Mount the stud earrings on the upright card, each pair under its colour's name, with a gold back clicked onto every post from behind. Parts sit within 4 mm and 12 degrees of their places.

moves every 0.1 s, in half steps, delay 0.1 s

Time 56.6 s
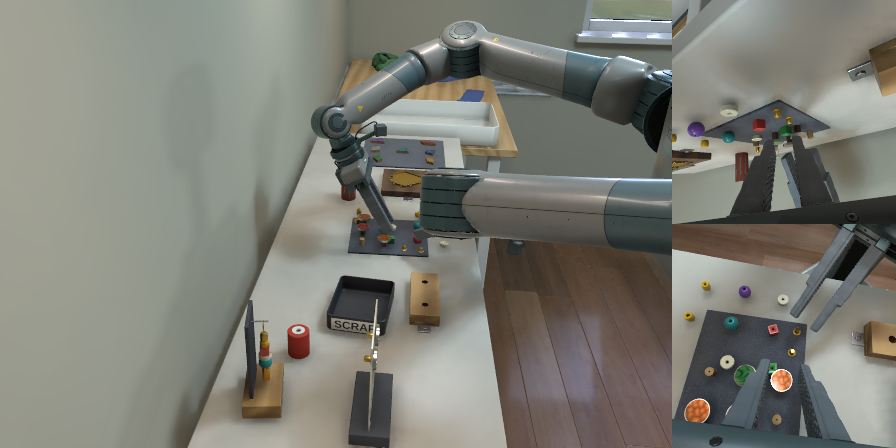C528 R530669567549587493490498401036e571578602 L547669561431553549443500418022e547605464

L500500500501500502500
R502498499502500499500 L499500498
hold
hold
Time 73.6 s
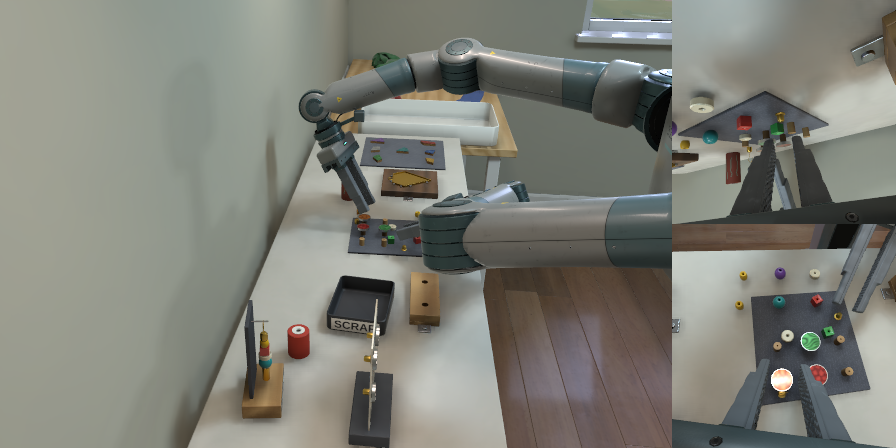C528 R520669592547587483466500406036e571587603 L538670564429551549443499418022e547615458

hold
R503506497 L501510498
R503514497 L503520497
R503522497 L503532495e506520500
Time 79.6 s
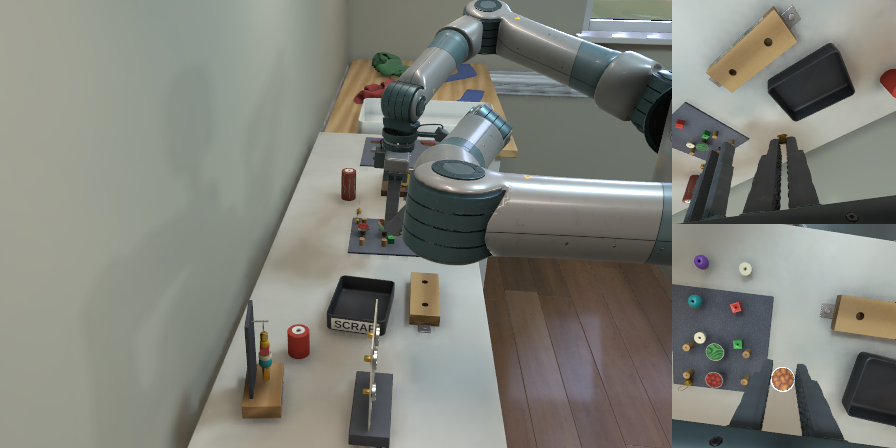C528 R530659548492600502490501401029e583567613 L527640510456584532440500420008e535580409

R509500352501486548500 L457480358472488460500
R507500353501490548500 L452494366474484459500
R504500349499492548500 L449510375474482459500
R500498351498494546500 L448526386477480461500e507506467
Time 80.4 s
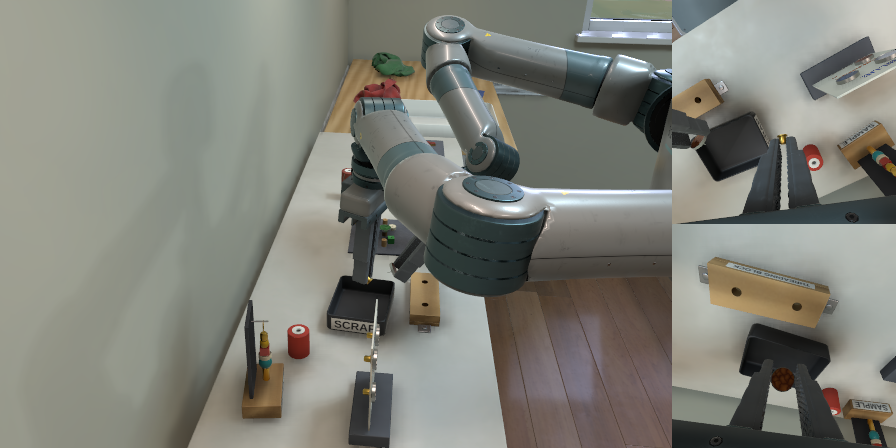C528 R530659500443582501499501400029e558571581 L511644471497600503457501410008e539576388

R497498354499502540500 L463562419483476461500
R497498354500504537500 L473564425485474461500
R495498356499504535500e480524300 L483562430487474460500
R493500357501506533500e496516298 L493562436487474460500
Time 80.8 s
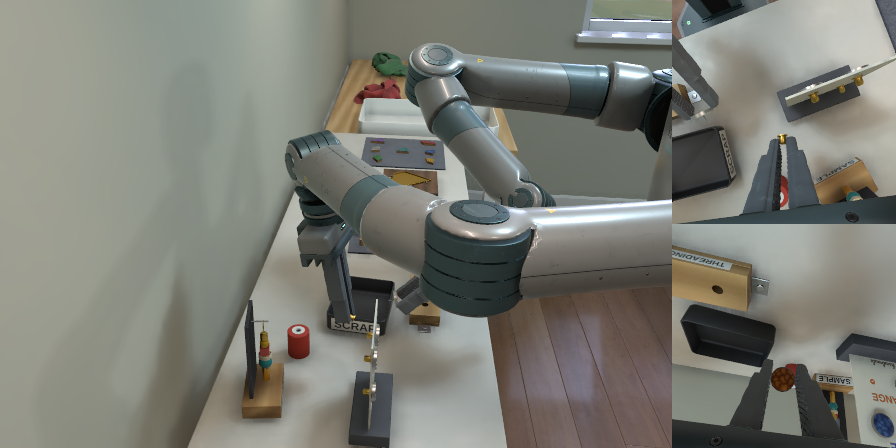C528 R529660476427568502497500400029e548579550 L505654457520598494470501405008e538582389

R490502360500508531500e511516306 L502556441489476460500
R489504362501510527500e519528329 L511548449490478463500
R487506377501510520500e525536356 L515540458493482469500
R488506406500508515500e523532396 L515528471496486476500
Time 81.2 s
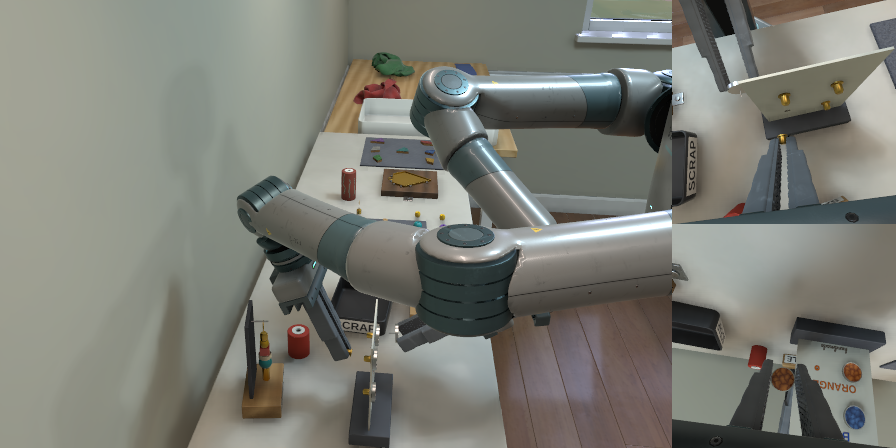C528 R527660453417555507492500400029e548582517 L505663448543590493484500401008e537591393

R491504438501504510500e516524437 L512518484498490484500
R496502470 L510510493
hold
hold
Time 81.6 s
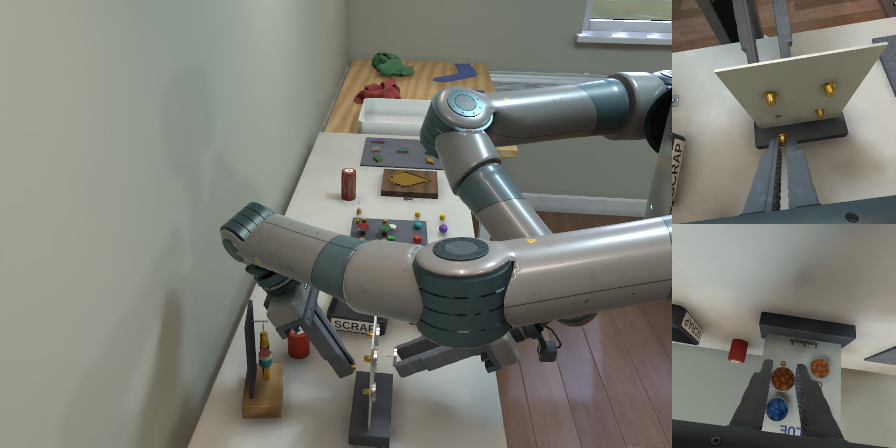C528 R525661443414550510489500401029e551586503 L506667444551586495489500401008e537596394

R502498499
hold
hold
hold
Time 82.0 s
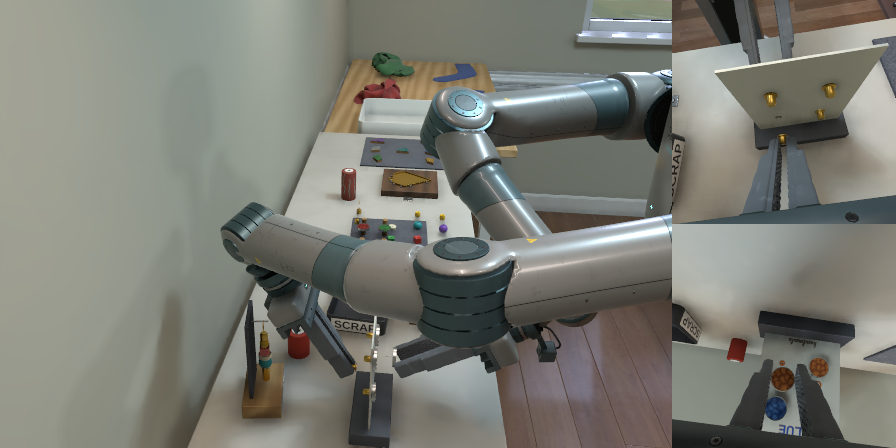C528 R525661442414550509489500401029e551586503 L506667444551586495489500401008e537596394

R503498503 L503496503
R502498508 L504496505
L504496507
L504498505
hold
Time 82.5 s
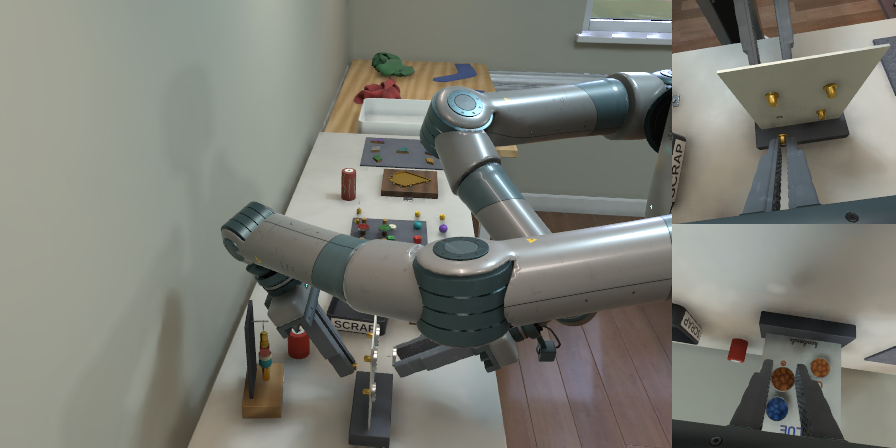C528 R525661443414550509490500401029e551586503 L506667445551586495489500401008e537596394

hold
R499510502 L504498501
R492522502
R490532503 L509498502
R488530503 L509498502
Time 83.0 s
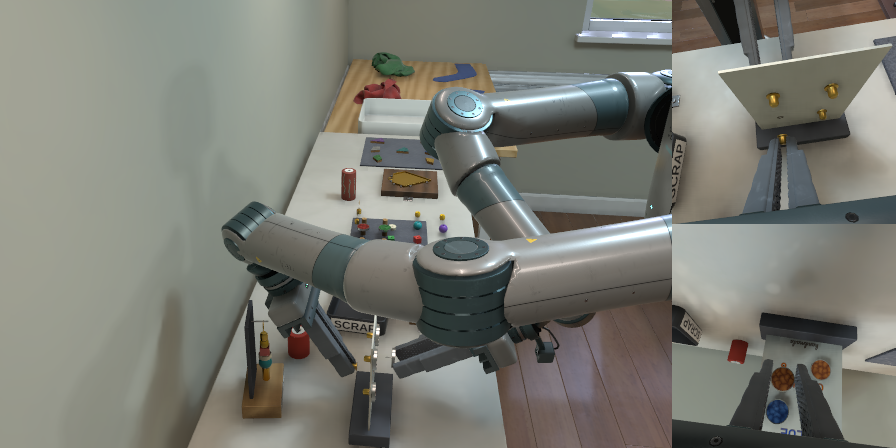C528 R524663443414550509489500401029e551587503 L507667445551586495489500401008e537596394

R492524502 L511498501
R492514502 L513496501
R494506502 L513496501
R493500504 L513496501
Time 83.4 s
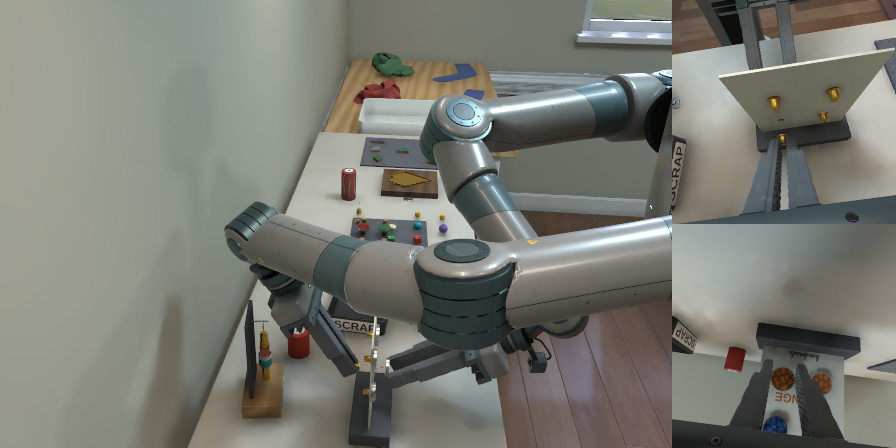C528 R522667443414550509489500401029e551590503 L508667445551586495489500401008e537596393

R493498504 L510498499
R493498504 L511498501
R490498503
R490498503 L509498502
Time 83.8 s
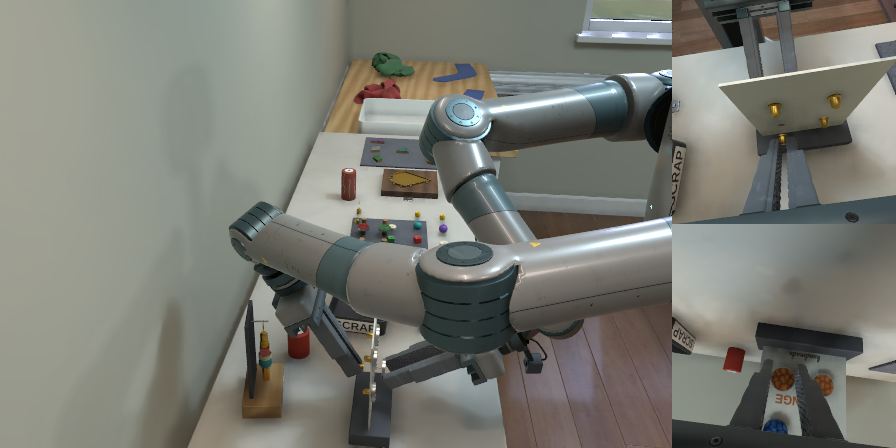C528 R521668443414550509490500401029e551590504 L509667445551586495489500401008e537596391

hold
hold
hold
hold
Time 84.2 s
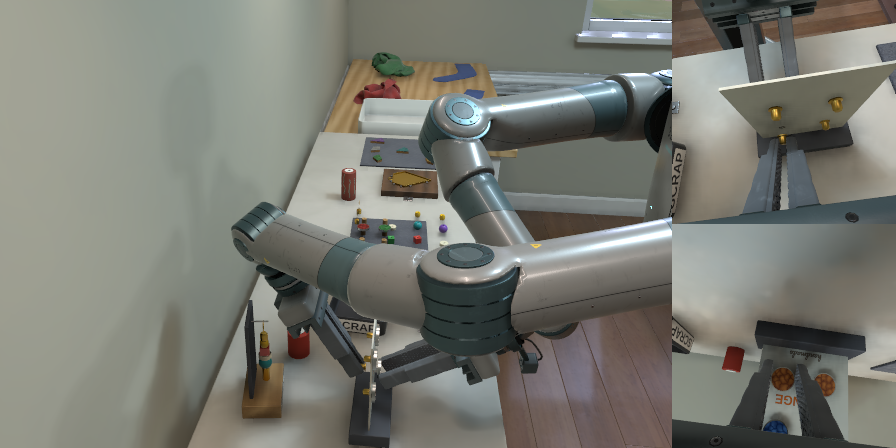C528 R520668443414550509489500401029e551590504 L510667445551586495489500401008e537596391

R501498502 L504498501
R499498502 L506498500
R497498503 L508498500
R496498501 L510498499
R496498501 L510498499
R496498501 L512498499
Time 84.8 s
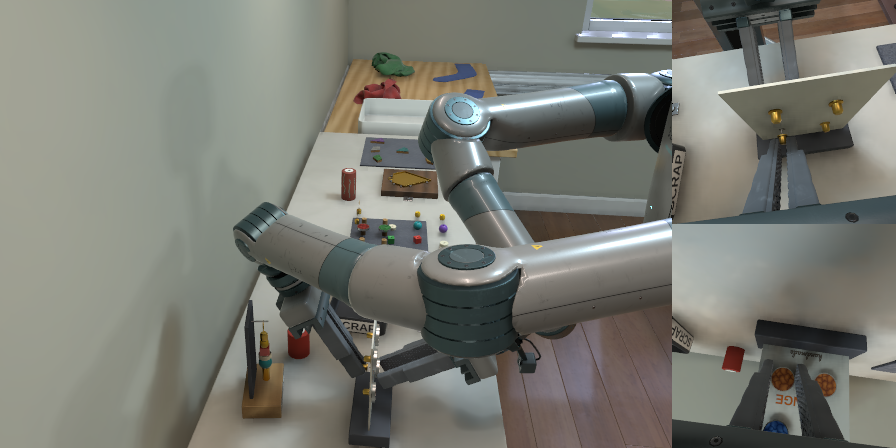C528 R519668444414550509489500401029e551589504 L511667444551586495489500401008e538596390

R495498504 L516498500
R493498504 L518498499e504496491
R491498505 L516498500
L516498500
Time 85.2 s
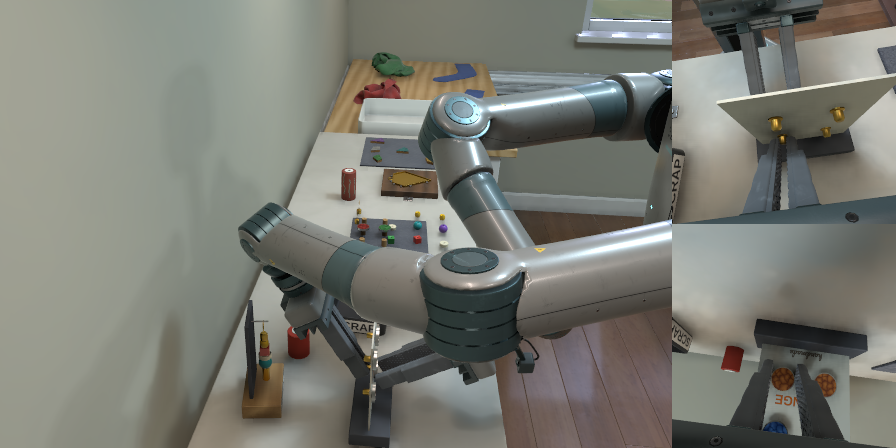C528 R518668443414550509490500401029e551589505 L512667444550586495489500401008e538596388

R487498506 L517498502
R489496505 L515498502
R493496504 L509498502
R499496504 L505498503
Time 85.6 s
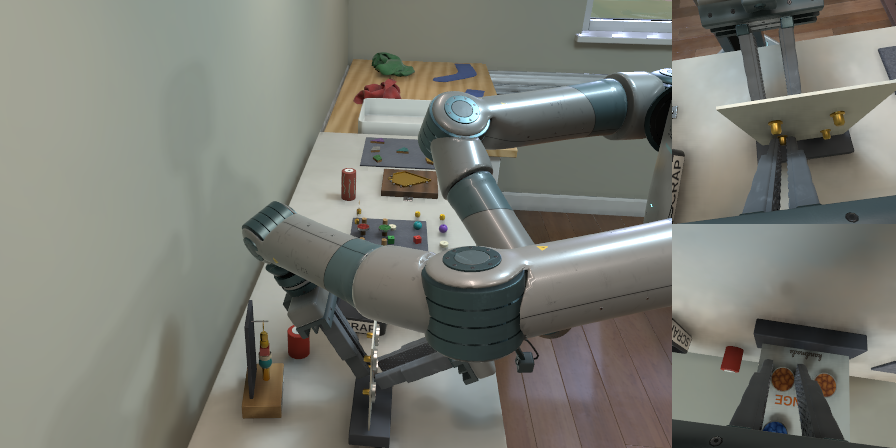C528 R518668443414551509490500401029e551589505 L513667444550587495489500401008e538595387

R501498504 L501498504
R505498503 L499500504
L499500502
hold
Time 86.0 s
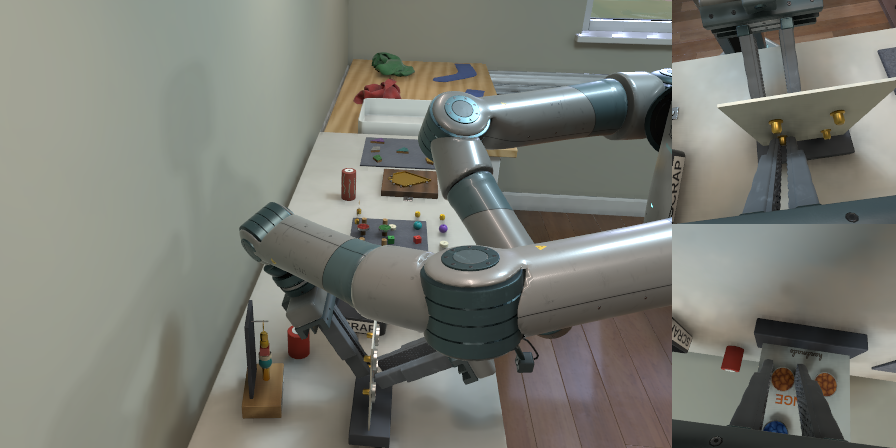C528 R518668444414550509490500401028e551589505 L513667444551586495489500401008e538595388

hold
L502498501500500500500
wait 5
L502498501
hold
R504496501500500500512 L502498501500500500522
hold
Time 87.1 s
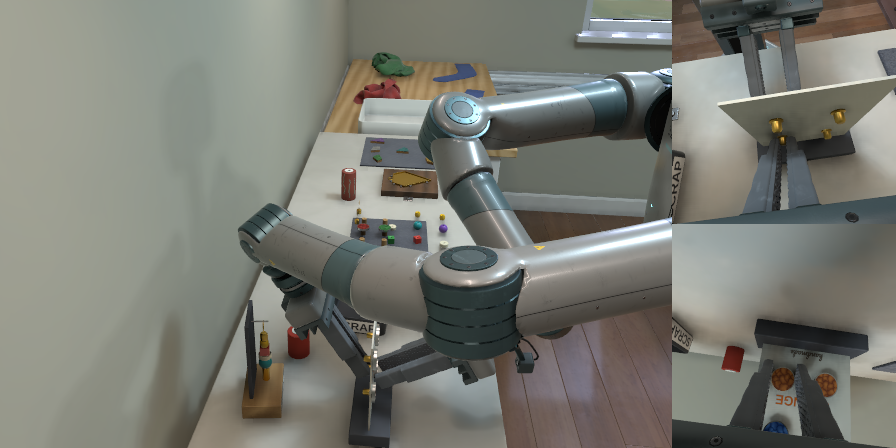C528 R518668444414550509489500401028e551589504 L513667444552585495489500401008e538595389

hold
R502498501
hold
R509498502 L494496502499500502500
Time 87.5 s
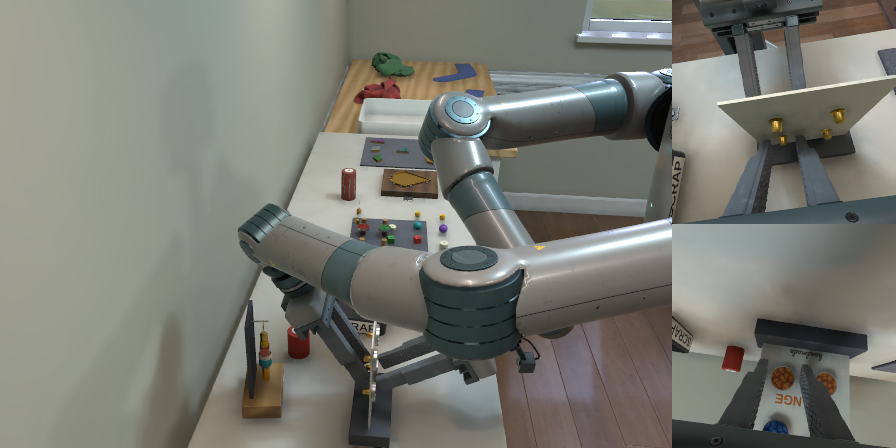C528 R518668444414550509489501401040e551589504 L513667444552585495489500401030e538595389

R523498500 L480492503
R539484506498500492500 L466468505500500508500
R554462514497500482500 L458432507502500514500
R561434527496500470500 L457394508502500522500
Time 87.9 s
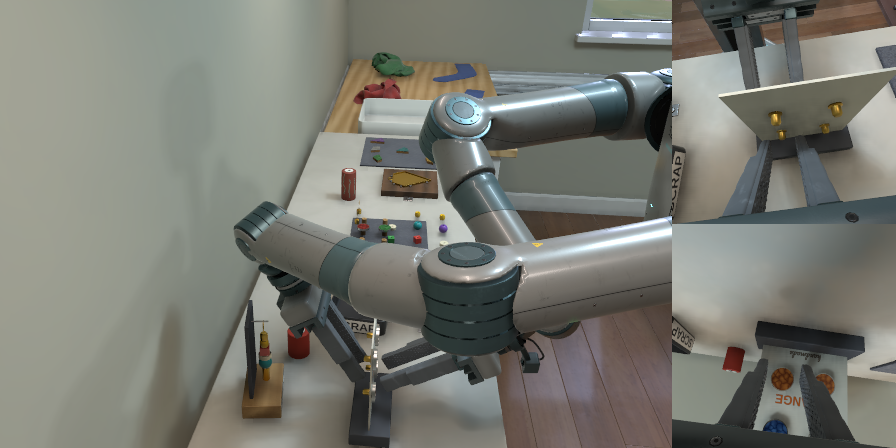C528 R521668443414551509490500401040e551589504 L510666444551586494489500401030e537595391

R570414535495500460500 L460372507502500529500
R569404539495500454500 L464360506503500532500e505408482
R565404540495500454500 L466358505503500532500e511408480
R553418533497500459500 L472376506503500526500e513418486
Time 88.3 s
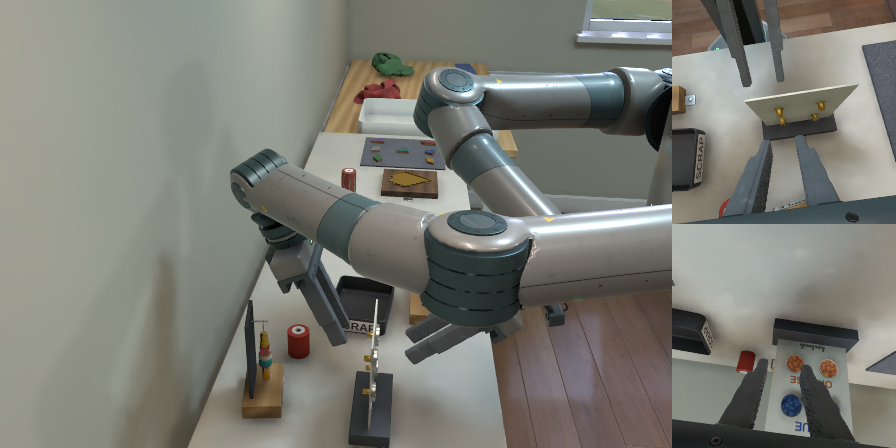C528 R531656448426567508490500401040e549579514 L503648445538592496489500401030e538583388

R538440525496500470500 L481404505503500520500
R523462516499500482500 L490440503
R511482509499500490500 L496468501
hold
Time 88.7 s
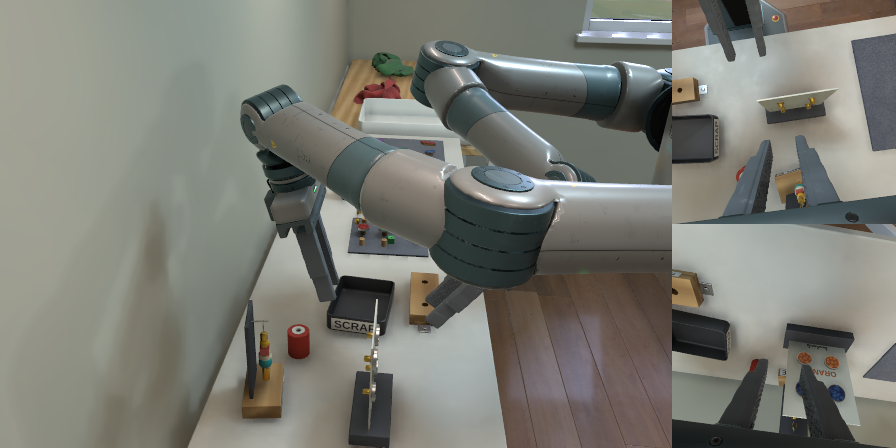C528 R538645453440580506490500401040e548571524 L499631446526597497489500401030e540571386

hold
hold
hold
hold
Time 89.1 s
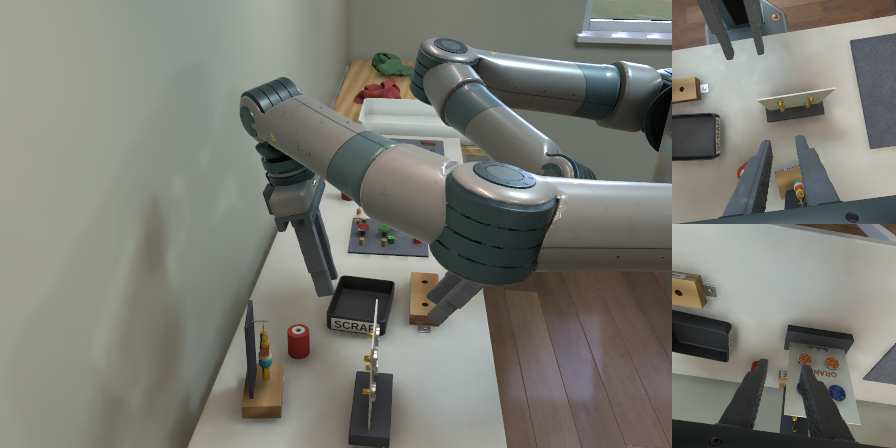C528 R538644453442581506490500401040e548571525 L498629446526597498489500401030e540571386

hold
R502498501
hold
hold
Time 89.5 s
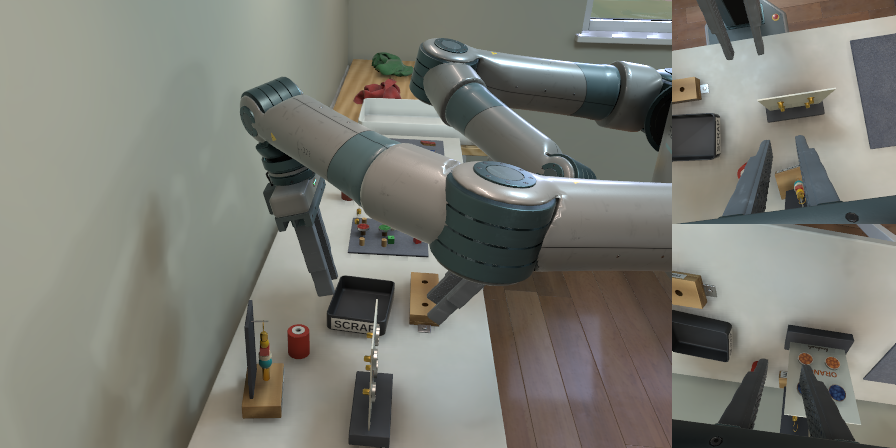C528 R538644453442581506490500401040e548571525 L499629446526597497489500401030e540571386

hold
hold
hold
hold
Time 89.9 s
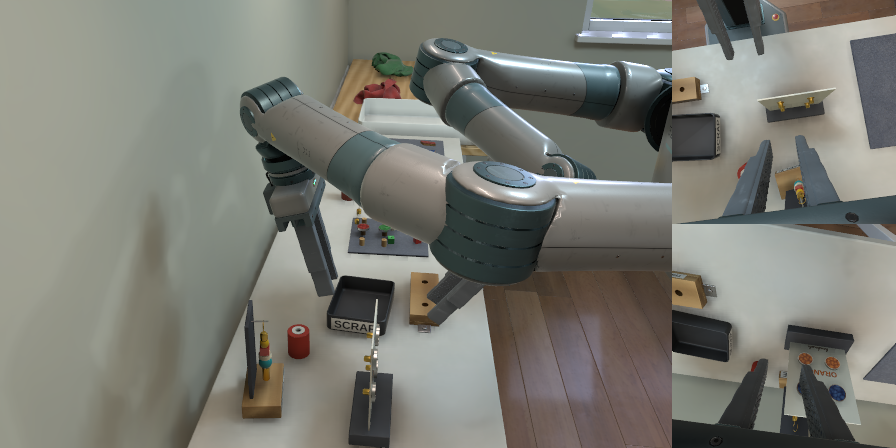C528 R538644453442581506490500401040e548571525 L499629446526597497489500401030e540571386

done
